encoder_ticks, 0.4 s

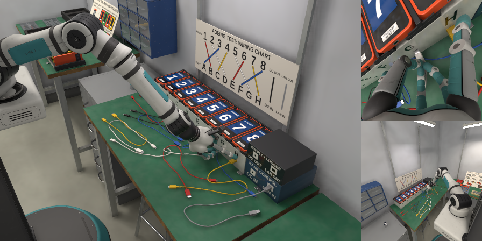R joints 40 63 79 77 26 69, 693 -385 41, 64 3 -77, -77 -3 -64, 2, tips 0 -7 143, 98 -32 141, 7 7 144, -7 6 144, -89 -29 145. Torso joints 737. Base. Camera 83 -1174 861, 42 71 -57, 86 -51 -1
2501,2766,2945,2926,2349,2839,2,0,-7,143,98,-32,141,7,7,144,-7,6,144,-89,-29,145,737,0,0,2048

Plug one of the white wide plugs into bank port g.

2500,2768,2940,2925,2349,2842,0,0,-6,142,100,-33,139,4,6,143,-4,6,143,-89,-29,145,737,0,0,2048
